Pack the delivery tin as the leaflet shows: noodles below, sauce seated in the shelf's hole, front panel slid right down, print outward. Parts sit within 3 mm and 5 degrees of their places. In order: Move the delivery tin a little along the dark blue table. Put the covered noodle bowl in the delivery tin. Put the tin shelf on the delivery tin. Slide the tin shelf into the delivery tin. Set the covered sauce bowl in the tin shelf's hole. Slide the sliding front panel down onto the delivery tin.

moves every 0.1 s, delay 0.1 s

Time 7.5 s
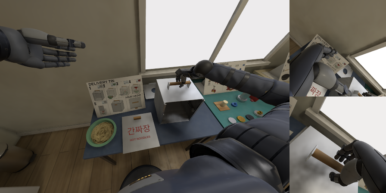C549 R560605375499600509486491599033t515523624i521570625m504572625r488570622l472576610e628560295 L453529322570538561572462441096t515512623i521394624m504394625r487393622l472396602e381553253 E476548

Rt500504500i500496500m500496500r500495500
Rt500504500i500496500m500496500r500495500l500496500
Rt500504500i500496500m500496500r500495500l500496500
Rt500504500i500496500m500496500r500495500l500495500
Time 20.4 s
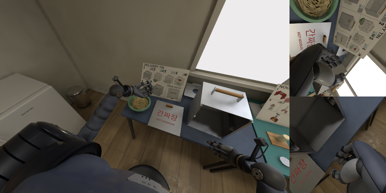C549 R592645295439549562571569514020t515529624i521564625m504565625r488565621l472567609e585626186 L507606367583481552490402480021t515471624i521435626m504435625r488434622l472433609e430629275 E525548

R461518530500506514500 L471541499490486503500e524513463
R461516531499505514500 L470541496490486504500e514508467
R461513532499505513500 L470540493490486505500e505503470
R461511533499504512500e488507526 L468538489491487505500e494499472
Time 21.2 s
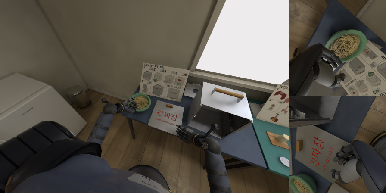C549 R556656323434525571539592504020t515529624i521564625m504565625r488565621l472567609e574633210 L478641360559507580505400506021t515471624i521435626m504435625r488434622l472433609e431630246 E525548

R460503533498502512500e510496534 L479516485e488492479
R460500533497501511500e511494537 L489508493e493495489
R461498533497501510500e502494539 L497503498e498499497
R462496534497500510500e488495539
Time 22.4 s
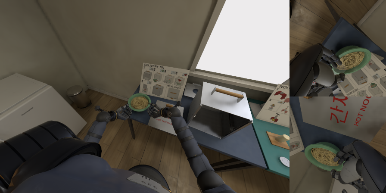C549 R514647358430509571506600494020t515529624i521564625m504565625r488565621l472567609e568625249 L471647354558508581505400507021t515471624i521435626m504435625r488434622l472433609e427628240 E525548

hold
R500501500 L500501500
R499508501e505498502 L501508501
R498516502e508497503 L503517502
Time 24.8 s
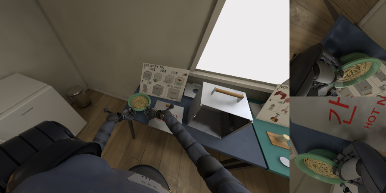C549 R507665364430509571507600493003t515537624i521556626m504555626r488556621l472556609e569618260 L477665362558508581505400507002t515463625i521446626m504446626r487446622l472445609e434631247 E525548

Rt501506498i500495499m500498499r500493500l501496500 Lt501487495i499507497m500502498r500502499l501505500
Rt502517493i499489497m500495497r500494499 Lt502476489i499513494m500505496r501505498
Rt503527487i499483494m501491496r500496498l500498500 Lt504468484i498518492m501508495r501506497
Rt504530485i499484493m501491496r501494497 Lt503470485
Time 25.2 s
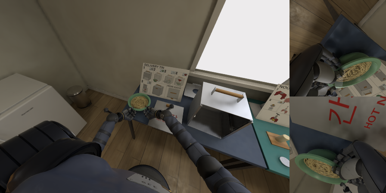C549 R507664364430509571507600494000t515539624i522554625m504554625r487554622l473552609e569618260 L477664362558508581505400507000t516461624i523447625m504447624r487447622l473450609e434631247 E525548

Ri498484493m501491496l500499500 Lm500507497
Rr501495498
Ri497483493
Rt503529485
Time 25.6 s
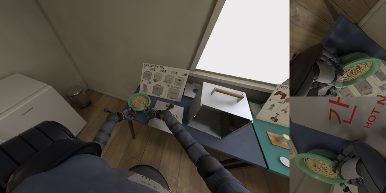C549 R507665365430509571507600494000t515540624i518554625m505554625r487554622l473551609e569618260 L477664362558508581505400507000t517462624i527448625m503448624r487448622l473450609e434631247 E525548

hold
R500495500503500502500 L500496500503500499500
R500488500509500504500e509503494 L500488500510500498500i493517491m501506497
R500479499513500505500i503482492 L499479499513500497500
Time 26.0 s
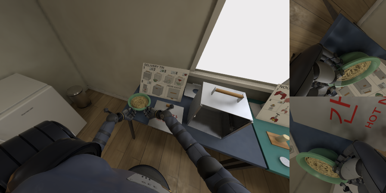C549 R507662364430503571504600500000t515540624i516554626m505554625r488552621l473551609e570619258 L477662362558503581504400501000t517462624i525447625m503448624r487450621l473450609e433631245 E525548

R499471499512499505500 L500472499513500497500
R499468498510500504500 L502469498510500498500
R501468495508501502500 L504469496507501499500t503469484i499518492m501505498r500501499e496497494
R505473487505502501500t502530485i503481491r500499500 L508473491505503499500
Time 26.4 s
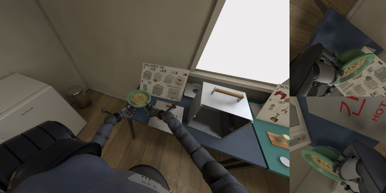C549 R508650364431490571500599514000t516539624i516554625m505553625r488551621l473551609e574621254 L477649361558490581502401486000t515462624i520447625m504448624r488450621l473450609e432630241 E525548

R511480477504504501500 L515481483504506499500
R516489468503506501500 L520490476502508500500
R520495462502508501500t499531484i499484492m500494497e507517455 L524495471501509500500
R522499460501509501500e501516450 L525498470501509499500
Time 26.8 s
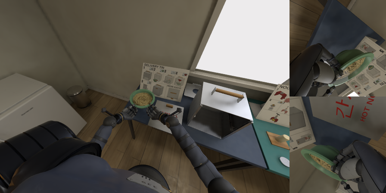C549 R516644351437488577501599516000t519539624i523553625m505552625r488550621l473551609e578628238 L485644352565488575501401484000t514461624i517447625m505448625r487450620l473450609e430628236 E525548

R522500461501508501500t497530485i497485493e494515448 L525499471501509499500
R522500462501509501500e486513446 L525499472501510499500
R522500461501509501500m500495498r500498499e486509447 L526499472501510499500m500506497r501500500
R522500461501509500500e483505447 L528499472501510499500
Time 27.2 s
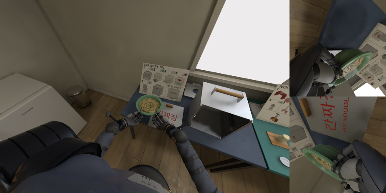C549 R527644335448488585503599516000t517539624i520554625m505552625r488550621l473551609e574633215 L496645340574488566498401483000t514461624i517446625m504448625r488451620l473450609e428625230 E525548

R523500462501509500500e481501448 L529499472501510499500
R523500463501509501500i499483493e478498450 L530499473500510499500r500499501e491497502
R524500463501509501500e479494452 L531499474500511499500e487498509
R524500464501509500500e483491455 L532499475501511499500r500501499e493500509
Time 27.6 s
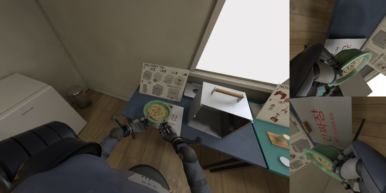C549 R539644319461488591505599515000t516539624i517553625m504552625r488550621l473551609e566633193 L509644328583487555496401484000t514461624i517446625m504448625r488449621l473450609e426624230 E525548

R524500465501509500500t499531485i502482492e479488457 L534500476501511499500e501503507
R526500466501510501500 L536499476500511499500e506505507
R527501467501510501500 L537499477500511500500
R529501469501510500500t496531484i496487494m500496498e483484467 L538500479500512500500
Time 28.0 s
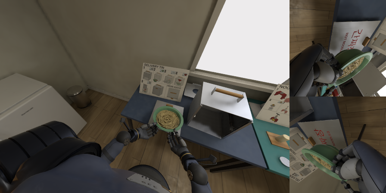C549 R552644304474488596507599515000t519538625i524552625m505551625r488549620l473551609e560627175 L524645318590487542493401485000t514461624i517446625m504448625r488450620l473450609e429626231 E525548

R531501470501511500500 L539499480500512499500e507508519
R530501471501511500500 L540500480500511499500e506509524
R530500473501510500500i499484493m500496498 L541500481500511499500
R531501474500510500500 L543500482500512499500
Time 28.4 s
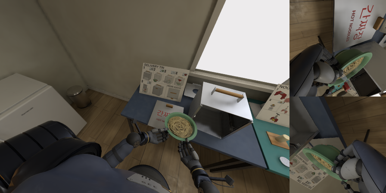C549 R567644291490487599510599514000t516538624i518553625m504552625r488549620l473551609e556619163 L541645309595487527491401486000t515461624i517446626m504448625r488450620l473450609e434630239 E525548

R532501475500510500500t498531484i501483492e488486484 L545499483500512499500t504470485i502520491m500505497
R532500477501510500500i503482491e485488488 L545499484500512499500
R532500479501511500500i500483492e490490490 L544499486500511500500
R533501479501511500500t496531484i497486494e495491490 L542500487500511500500t500470485i497517492
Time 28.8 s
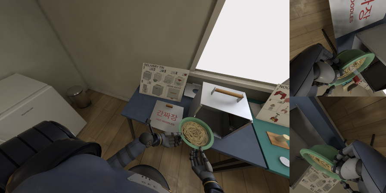C549 R582645281506488599512599512000t517538624i524553625m504552625r488549620l473551609e551614156 L560645302599487511489401488000t518461624i524446626m504448624r488451620l473450609e446634247 E525548

R534500479501510500500e497492492 L543499488501511499500
R530501482500509499500t494531484i494489495r500499500e497494494 L538499490501509500500
R523500487500507499500i496485493m500496498e497497497 L530499491500507500500
R513500492501505500500e497499499 L518499494500505499500
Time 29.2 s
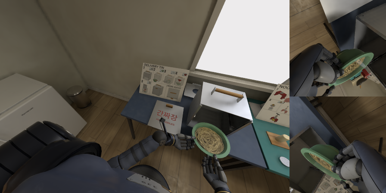C549 R595645274518488598513599510000t516539624i522554625m504553625r488549620l473551609e550611154 L576645298599488498487401489000t517461624i522445626m503448624r488451620l473450609e457635255 E525548

R504500497i498483493r501498499 L507498497
hold
Lt499471486i497519492m501505498
Ri495485493
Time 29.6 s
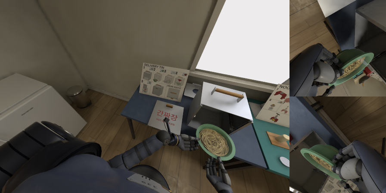C549 R597645273520487597513599510000t516539624i526553626m504553625r488549620l473551609e551611153 L579645297599487496487401489000t518461624i524446626m504447624r488450620l473450609e459635256 E525548

R502500504499500499500 L501500504499500500500e499500508
R504499510498500500500 L503501511499500500500t497470485i491516493e499500521
R507499518497500500500t496529485i496482492 L507503518498500500500e503499527
R510500525496500500500 L510504524496500500500i493518491m500504498e510497527
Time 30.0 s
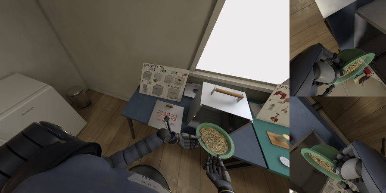C549 R599645277521490597513599507000t516539624i522555626m503553625r488549620l473551609e551615158 L580646302599487496487401492000t516461624i521445626m504447625r488451620l473450609e459635263 E525548

R511502529495500501500 L513506526495500501500e515496525
R511505529495500502500t498529485i500480491 L514508526495500502500
R511507527495500503500 L512511525494500502500
R510508524495500503500 L510513523494500502500
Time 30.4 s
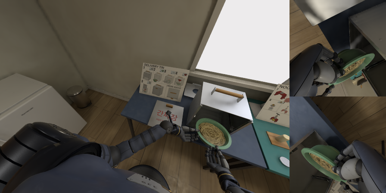C549 R604648289521499598510600499000t514540624i521555626m503553625r488549620l473551609e554625172 L585650313599490497490401501000t518462624i528447626m504448624r488451620l473450609e466633274 E525548

R509508521495500502500i498481491 L509513520496500502500
R508509519496500502500e514510521 L508512518498500503500e512493519
R507510516498500503500e514507518 L508512516499500504500e509491524
R507511515499500503500 L507513514499500505500t497469484i491518491e509491522
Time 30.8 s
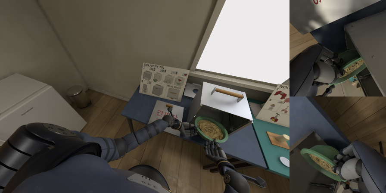C549 R608653297521506598506600493000t515539624i523554626m504553625r488549620l473551609e559630182 L589656321600494497494400506000t519462624i528447626m504448624r488451620l473450609e471629283 E525548

R506511514500500503500 L506513513500500505500
R505510513500500502500 L505512512501501505500i492520490e511492514
R504507509500500501500 L504508508t498484494i495511496m500502500e507493513
L502504503500500502500t501501501i502501500m500501500
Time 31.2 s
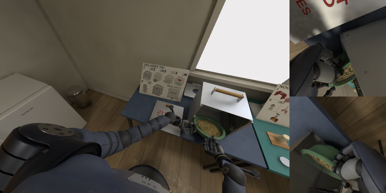C549 R610657303520507598502600492000t514538624i523553625m504553625r488550620l473551609e563632188 L592661327600500496501400507000t517461624i523445626m504447625r488450620l473450609e475626290 E525548

Rt499530485i497484493m501496499r500498499 Lt502503500i505500499m500499499r500499500l500498500
Lt501503499i503498499m500497499r500497500l500497500
R501501501 Lt500503500i502496500m500496500r500495500l500495500
R501501501500501500500 Lt498507500i501491500m500492501r500491501l500490500
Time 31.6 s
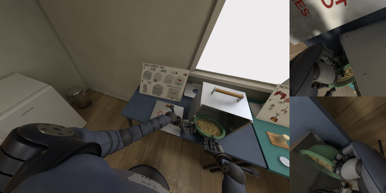C549 R610657303520507598502600492000t514538624i523553625m504553626r488550620l473551609e563632189 L592661327600501496502400507006t519465624i528443625m504445624r488448620l473447609e476626290 E525548

Lt497508500i497490500m500490501r500491501l500486500
Lt497505500i495493500r499490501
Li496498500r499493501l500494500
L500501501t499500500i497500500
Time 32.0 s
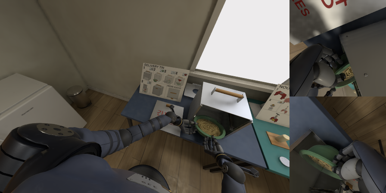C549 R610657303521507598502600492000t514538624i523553625m504553626r488550620l473551609e563632189 L592661327600501496502400507023t516472624i524434626m504435625r487436621l473433609e476626290 E525548

L495500500i498500500
Rt500530485i496483492 L485499499i498500500
R502501504499500499500 L477497497
R506502512498500498500 L476492494
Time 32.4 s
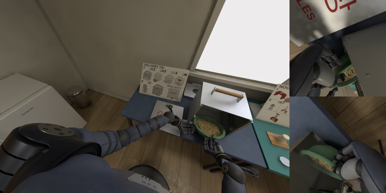C549 R611658304521508598502600492000t515538624i525552625m504553625r488549620l473551609e563632190 L586661326600502496502400507022t515472624i521434625m504435625r487435621l473433609e470628289 E525548

R509503518497500497500 L477486490
R510504519497500497500 L477480486
R510505519497501498500 L477476483
R510505518497501498500e509503521 L477475481
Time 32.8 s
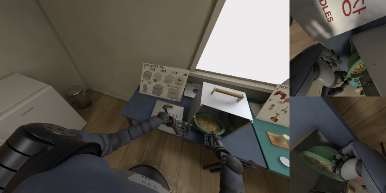C549 R614659312521510597506599488000t515538624i526552625m504553625r488549620l473551609e565634199 L576652320600502497502400507022t515472624i521434625m504435625r487435621l473433609e458630285 E525548

R509505518497500498500 L477475481e474503493
R509506517t500531484i494483491r500499500 L477475482e475501494
R509507516498501500500 L480478484e479500493
R508507515498501500500 L485483488e485500494
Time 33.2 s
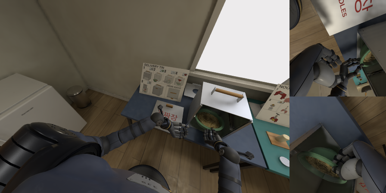C549 R618661319521513597507599485000t513540623i518554625m504554626r488550620l473551609e569634206 L566642312600502497502400507022t515472624i521434625m504435625r487435621l473433609e448631281 E525548

R506504512t503528486m500495497r501498499 L491490493e491500497
R503502505499500500500 L496496497
R501501501
hold
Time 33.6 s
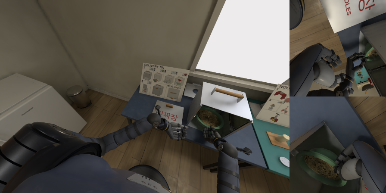C549 R619662322521514597507598484000t513540623i517554625m504554626r488550620l473551609e571634210 L563639310600502496502400507022t515472624i521434625m504435625r487435621l473433609e446631280 E525548

Rt504528487i503480491r500498499
R501500503
R503500506
R505501510
R505501511
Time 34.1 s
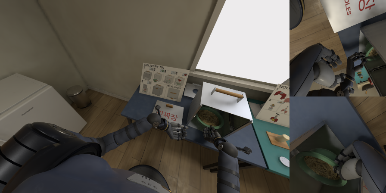C549 R620662324521514597507598484000t513540623i519555625m504554626r488550620l473551609e572634212 L563639310600501496502400507022t515472624i521434625m504435625r487435621l473433609e446631281 E525548

R505501511
R505501511
R504501508
hold
